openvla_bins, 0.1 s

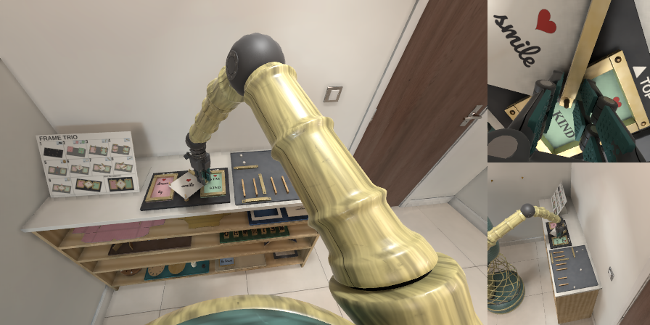R -200 81 934, 0 76 65, 62 -51 60, 25. Base. Head -9 40. Camera 721, 0 -76 -65

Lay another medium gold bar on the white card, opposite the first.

128 123 124 128 128 128 56 128 128 128 128 128
